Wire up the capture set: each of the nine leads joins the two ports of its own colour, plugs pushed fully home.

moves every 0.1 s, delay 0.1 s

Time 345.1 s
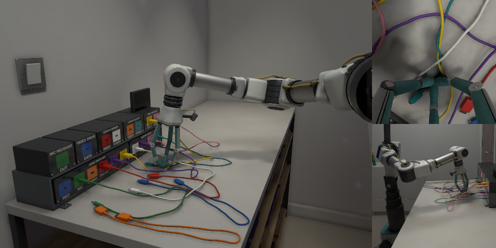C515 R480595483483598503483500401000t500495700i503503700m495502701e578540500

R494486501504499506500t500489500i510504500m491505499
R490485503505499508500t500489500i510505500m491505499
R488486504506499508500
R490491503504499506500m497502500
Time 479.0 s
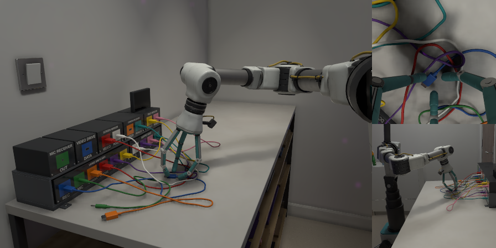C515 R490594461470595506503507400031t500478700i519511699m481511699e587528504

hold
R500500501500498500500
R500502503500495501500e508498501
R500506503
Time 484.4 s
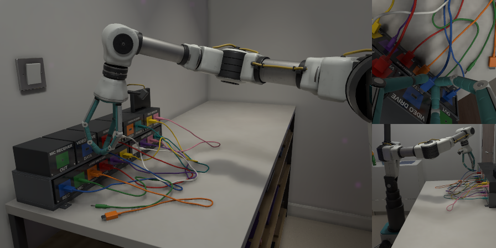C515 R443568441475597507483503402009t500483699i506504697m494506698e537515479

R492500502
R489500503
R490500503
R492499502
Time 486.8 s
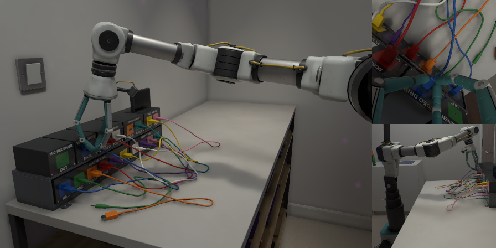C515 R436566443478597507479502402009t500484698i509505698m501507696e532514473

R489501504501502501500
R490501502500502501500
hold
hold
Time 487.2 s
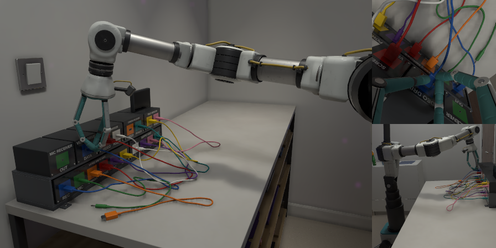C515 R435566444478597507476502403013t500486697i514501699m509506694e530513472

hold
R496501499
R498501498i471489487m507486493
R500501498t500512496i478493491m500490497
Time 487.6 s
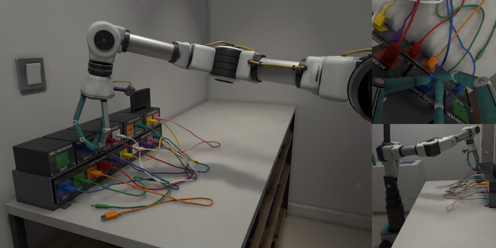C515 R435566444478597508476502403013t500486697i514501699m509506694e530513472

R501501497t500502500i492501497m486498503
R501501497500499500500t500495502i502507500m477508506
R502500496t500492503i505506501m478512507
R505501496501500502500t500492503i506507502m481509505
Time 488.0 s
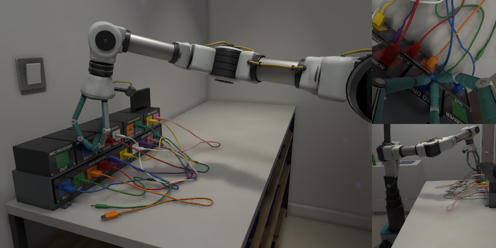C515 R435566444478597508476502403014t500483699i514507699m495505696e531514473

R508502496502500504500t500494502i504503501m482507504
R507502497502500504500t500499500i501500500m483507504
R504500497t500501499m485506502
Rt500502499m489504502
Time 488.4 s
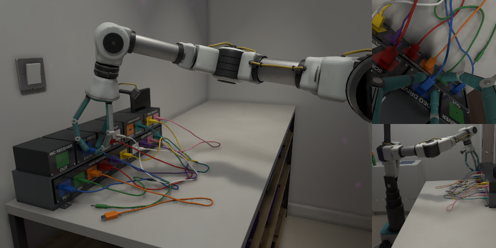C515 R437567443473596509477503403030t500479700i518510700m482512700e534514476

hold
Rm493501502
Rm493500501
R501500499500499498500
R504500499500497496500
R507501499501495494500m494500501
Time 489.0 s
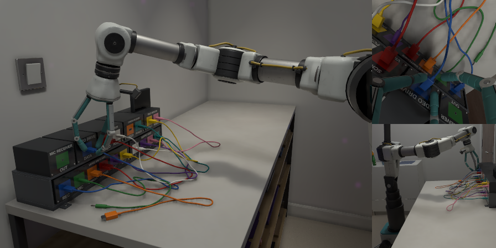C515 R437566443475596509478503402031t500480700i518510700m478512700e534514476

R509503499501494494500m497499501
R508503499501495494500m500499500
R506503499m506499499
R503502499m507499499
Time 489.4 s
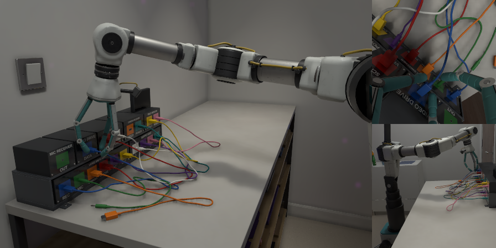C515 R440568443480598508484505401032t500480700i518510700m476511701e533514475

hold
Rm503499499
Rt500502500i496498499m504498499
Rt500501500i499500500m502499500
Rt500505500i495498500m504498500
Rt500505500i496498500m504497500
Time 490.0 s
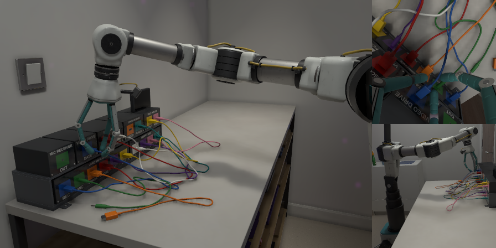C515 R440568443481598509484506401025t500481700i516509699m484510700e533514475

Rt500505500i495497500m505497500
Rt500505500i495497500m505497500
Rt500505500i496497500m505497500
Rt500505500i495497500m505497500
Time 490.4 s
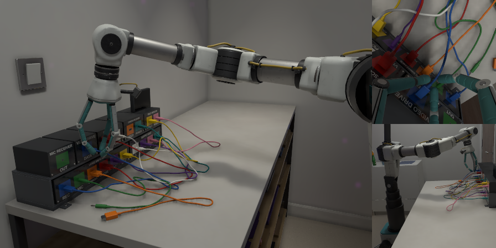C515 R440568443481598508484506401012t500488700i511507700m489507700e533514475

Rt500505500i495497500m505497500
Rt500502500i494497500m505497500
Rt500500499i494496499m505497500
Rt500500499i493495499m501499499
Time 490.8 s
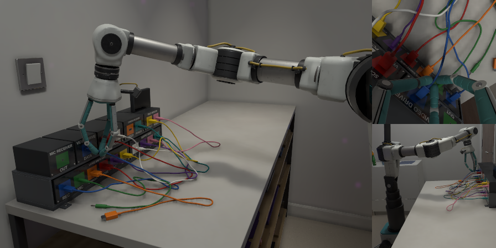C515 R440568443481598509484506401005t500490700i508505701m494504700e533514475

Ri493495499
Rt500501500i493496499
Rt500504499i493496497m506496498
Rt500510497i487492493m514492495
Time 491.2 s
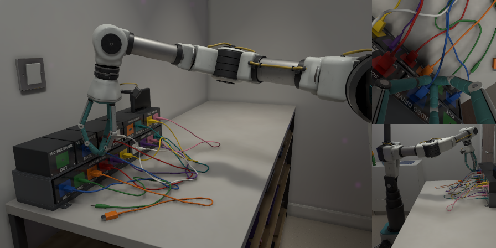C515 R440568443481598509484506401002t500489700i504503701m495503699e533514475

Rt500511496i485491492m515491494
Rt500511496
Rm513492494
R499499499
hold
R498499500t500511496
Rt500513495i483490491m516490493
Rt500515494i480488490m519489491
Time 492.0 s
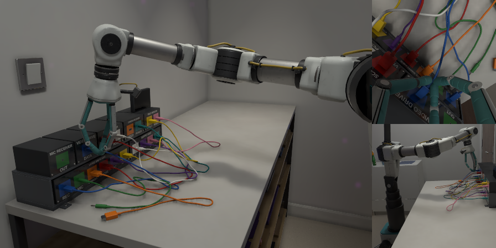C515 R440568443481598508484505401000t500490699i504502700m496503699e533514475

R498499500500499500500t500517493i477487488m521487489
R498498500500497500500t500519492i475485486m524485488
R498498501500496499500t500521491i472484484m526484486
R497498502500495499500t500522491i471483484m527483486
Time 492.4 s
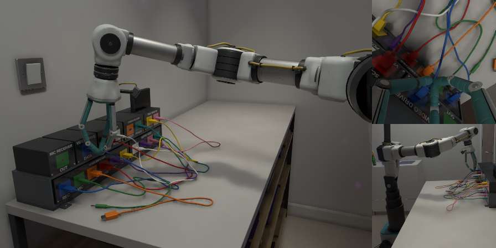C515 R440568443482598508487505401000t500490699i504502700m497503699e533514475

hold
R497498501500498500500
hold
hold
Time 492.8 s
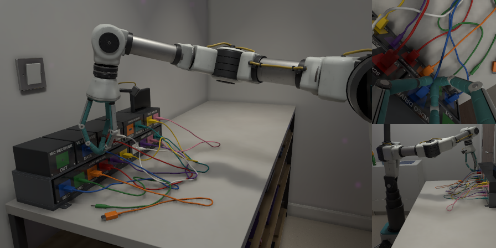C515 R440568444483598507490505401000t500490699i504502700m497503699e532514474

R496499501
R495499501
R494499502
R493499502
R492499503
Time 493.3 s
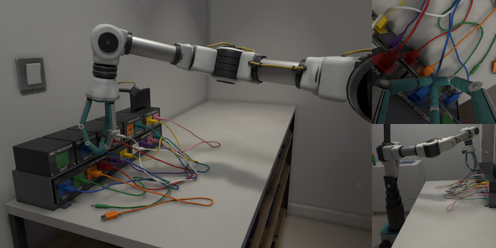C515 R440568444483598507490505401000t500491699i504503700m497503699e532514474

R492499503
hold
hold
hold
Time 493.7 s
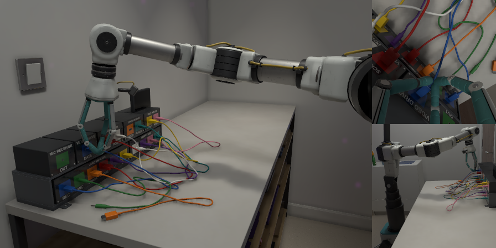C515 R439568443483598506490505401000t500491699i504503700m497504699e531514473

R498499502t500519492i474484486m523484487
R501499501t500509496i488492493m510492494
R502499500t500497499i504502498m494501499
Rt500493501i510505500m489504501
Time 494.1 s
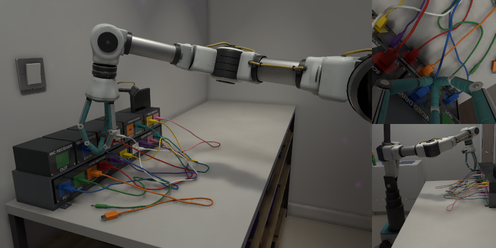C515 R440568443483598507490505401002t500491698i505504699m496505698e532514474

R502498499t500491501i511505500m488504501
R504497498i511504501m489504502
R506492497t500499500i505502500m490502501
R507489495i499500500
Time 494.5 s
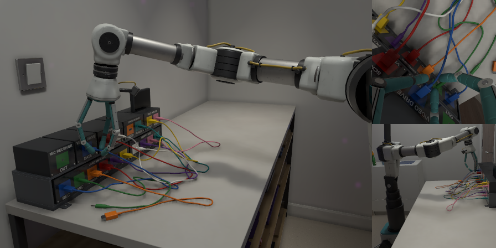C515 R440568444482598507490505401025t500482699i517509700m483509700e533514475

R512486490m501499500
R518486483500499500500t500495500i502502500m500501500
R523488473500493501500t500493500i505503500m499502500
R526491465499486503500
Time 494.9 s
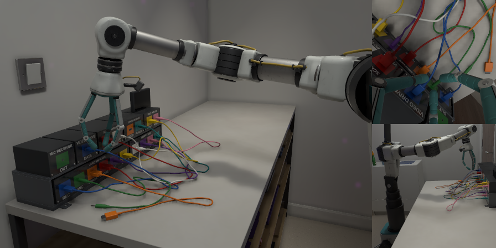C515 R445563439481598507492505400029t500479699i517510699m482510700e535512476

R525494461499481504500
R523497461499479504500
R519499463500478504500
R516501463499477504500e504505504
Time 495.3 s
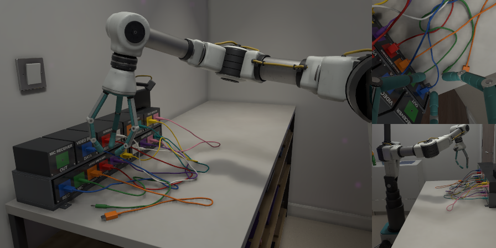C515 R453562426476597501515505401033t500477699i520512699m480511700e537514479

R514503464499477504500
R511507465499477504500
R508516469499478504500
R504525473499478504500
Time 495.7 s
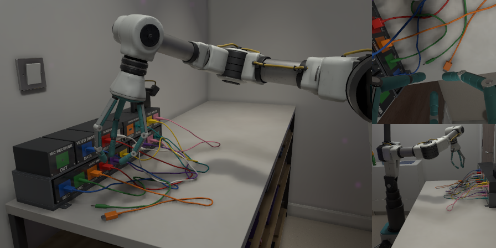C515 R456565414472596493541506409033t500477699i520512699m480511700e538516480

R502535481499479504500
R500540488499480504500
R500539493500486503500
R500532496500492502500
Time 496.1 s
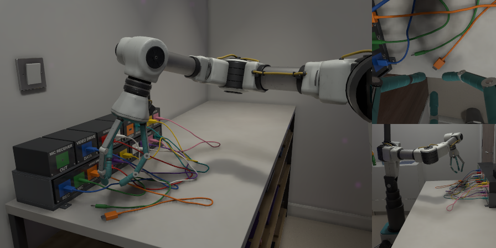C515 R457577409470594486560507420033t500477699i520512699m480511700e539525481

R501519497
R501509498
R501502499
hold
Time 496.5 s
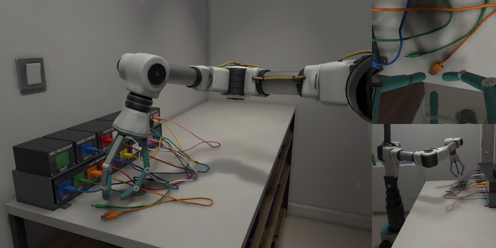C515 R457583408470594485562507422033t500477699i520512699m480511700e540528482

hold
hold
R500506499
R500514499500499500500
R501522499500498500500
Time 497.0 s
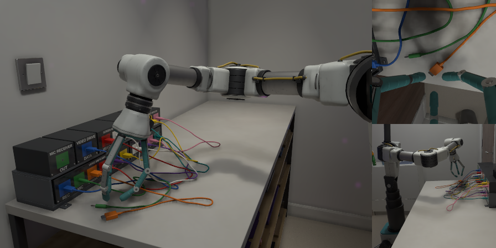C515 R456585408470594485562507422033t500477699i520512699m480511700e540529482

R501523500
R501522499
R501518499
R501515499
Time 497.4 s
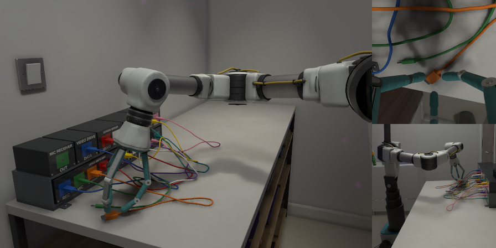C515 R457592408470594484564507423033t500477699i520512699m480511700e541533482

R500512499t500502500i498498500m503498500
R500508499t500504500i496497500m505497500
R500507499t500504500
R500507499t500504501i499499502m505497500
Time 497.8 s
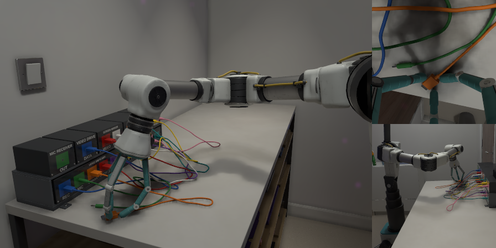C515 R457595408470594484564507423023t500480699i513508697m484509700e542535482

R500506499t500504500i500499502m505497500
Rt500499500i500499502m501500500
Rt500503499i504501502m502499499
Rt500509497i500498500m508494496
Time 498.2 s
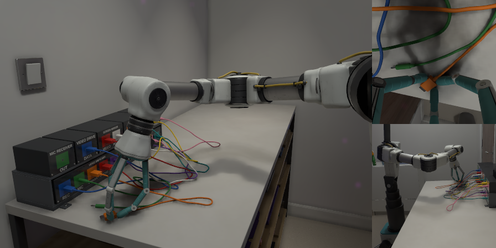C515 R457596408470594484564507423018t500480700i507506697m486508700e542535482

Rt500516495i495495498m516490494
R500503498t500519494i490491496m519488492
Rt500517495m516488493
Rm512487494
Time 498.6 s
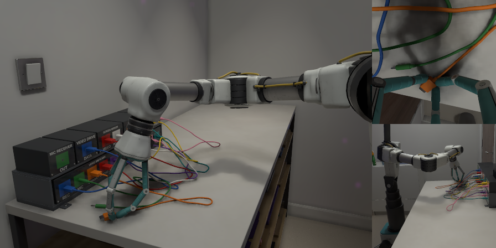C515 R456596408469594484563508423012t500482699i506505696m492509698e542535482

R501502498500499500500m511486494
Ri491491496m510486494
hold
Ri492491496m510485494
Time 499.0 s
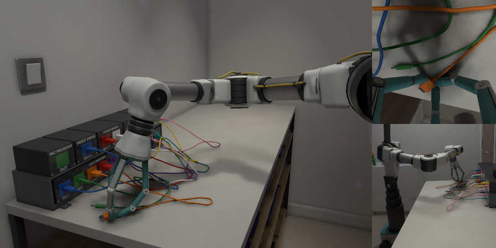C515 R457596408469594484564508424012t500482699i505505696m492508698e542535482

R500499498
R500493498i490492496m515488493
R501485500
R503477504t500514495i493494497m512490494
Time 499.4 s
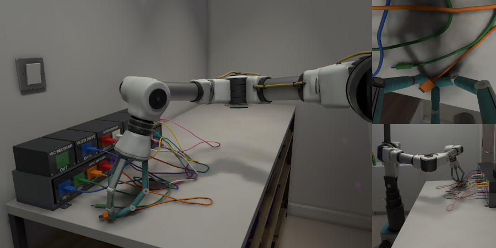C515 R456595408470594484564508424012t500482699i505505696m492509698e542534482

R506469511t500512497i495495498m508491496
R509463518
R512459525500503500500e518479516
R514458531500508500500
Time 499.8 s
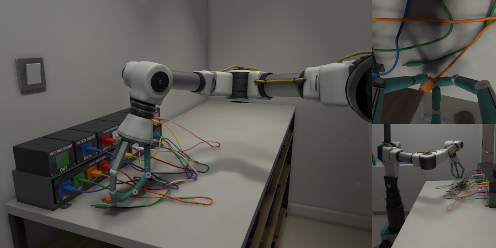C515 R459583414469594484563508423013t500482699i506506697m492509698e545529486

R516460535500513499500
R516464538501517499500
R516468540501520499500
R516471541501522500500
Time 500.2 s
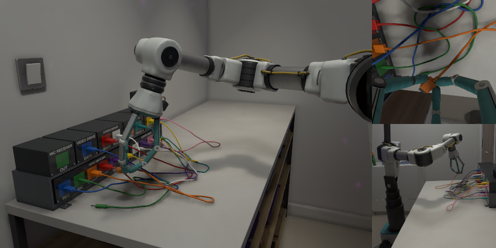C515 R464571427468594490549508413013t500482699i506506697m492509698e553522491

R516475542500523500500
R515479542500523500500
R513483543501523499500
R512486544501523499500
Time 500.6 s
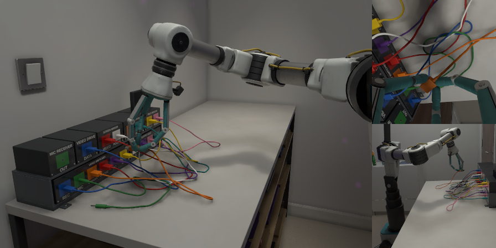C515 R469564443466594499524508403013t500482699i506506697m492509698e561518496

R511489546501523499500
R510492549501523500500
R508494551501522500500e523494509
R505497553501521500500
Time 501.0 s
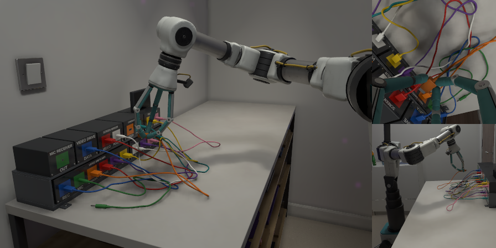C515 R472561461467594509497508400013t500482699i506506697m492509698e569516499

R501500553501517499500
R497504553501511500500
R490508550501506500500
R484512545
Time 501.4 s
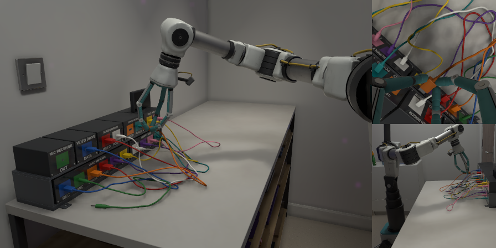C515 R472562477470594514482509402013t500482699i506506697m492509698e572516500

R480515535
R481515524
R486511513
R493506505
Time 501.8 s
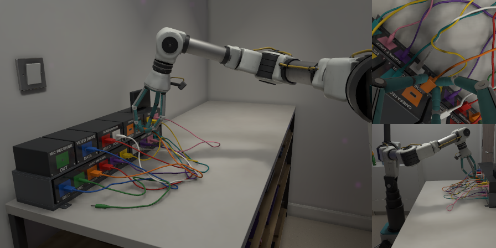C515 R465567489470594514481509402013t500482699i506506697m492509698e572518500

hold
hold
R500498499
hold
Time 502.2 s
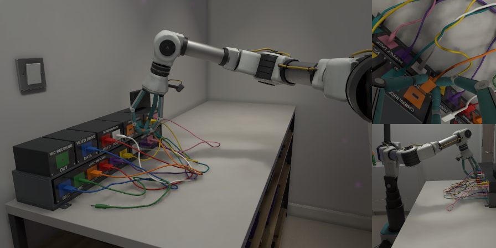C515 R464568490470594515480509402013t500482699i506506697m492509698e571519500

hold
R496498500499500500500
R492498502498500499500
R490499503
R490499503
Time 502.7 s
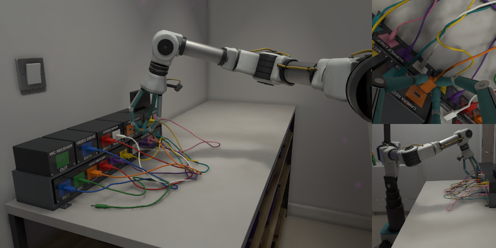C515 R462568491471595513481507402013t500482699i506506697m492509698e569519499

R493498502
R495498502
R496498501
R496498500
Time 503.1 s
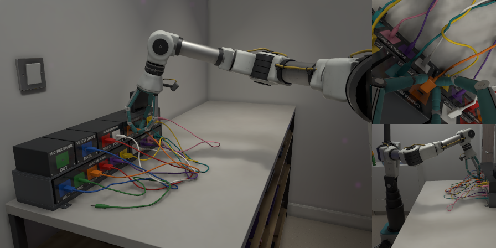C515 R460568492471595513481507402013t500482699i506506697m493509698e567519498

R497498500
R497497500t500513496i493494497m509491496
R497496500t500514495i491493496m510490495
R497496500t500516494i489491495m512488494
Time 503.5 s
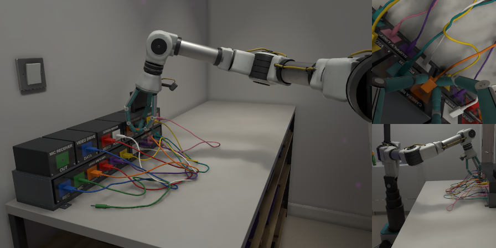C515 R459568493471595513480507402013t500483699i507506697m493510698e566518498

R497496500i487490495m512487494
Ri487490494
Ri488491495
hold
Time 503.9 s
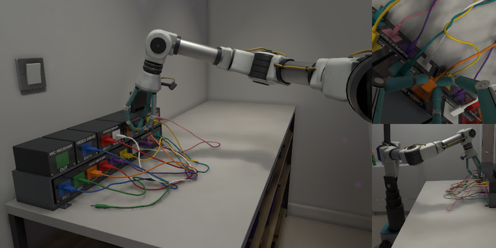C515 R459567493471595513480507402013t500483699i507507697m494510698e565518498

hold
R496498500500501501500t500520493i481486490m518483490
R495498500500502501500t500522492i479486489m519482489
R493498501500503501500
R492498501i479486490
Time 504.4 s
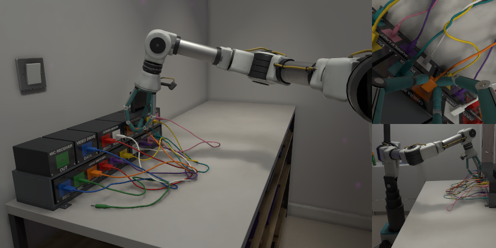C515 R458567493471595513479507403012t500484698i507507697m495510698e565518497

R491498501501503501500
R490498501501503501500
R489498502501503501500i479485490m519481488
R489498503501503501500
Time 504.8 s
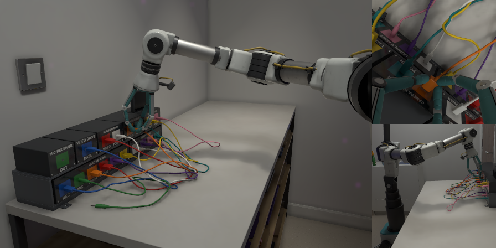C515 R457568493473595514475507403013t500484698i509507697m497510697e563518496

hold
R491497502
hold
R494497500
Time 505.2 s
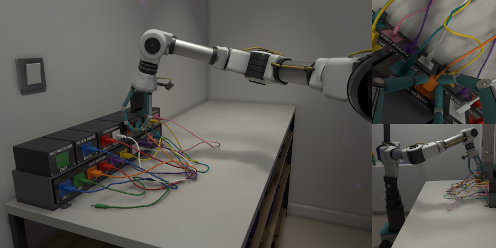C515 R456568494473595514473507404014t500483699i511506697m499510696e562518496

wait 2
R497497498t500511497i488493496m507491496
R501497497t500501500i499500500m500500501
R502497496t500499500i501501500m499501500
R504496496t500499499i502501500m498501500
